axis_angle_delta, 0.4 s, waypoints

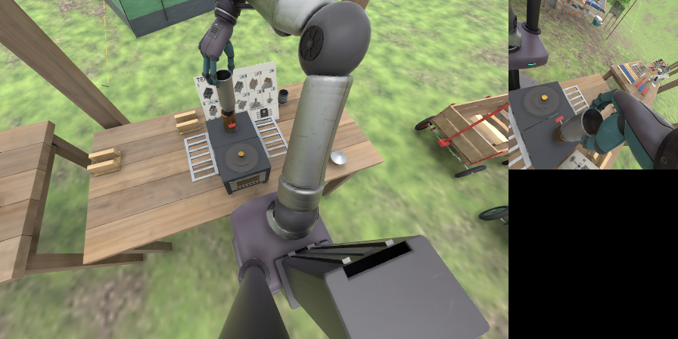R 507 69 445, 0 -1 -100, -51 86 0, 50, tips 15 14 124, 24 78 126, 6 79 125, -10 42 56, -22 42 51. Base. Camera 1 134 802, 41 -14 -90, -32 -95 0

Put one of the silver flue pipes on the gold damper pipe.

position: 0.1 0.6 0.1; rotation: 0.20 0.35 -0.91 0.6; gripper: 3.5; thumb: 0.2 3.0 -0.7; index: -0.2 -1.6 -0.3; middle: 0.0 -1.6 -0.4; ring: 0.0 0.0 0.0; little: 0.1 0.0 0.0
base: 0.0 0.0 0.0
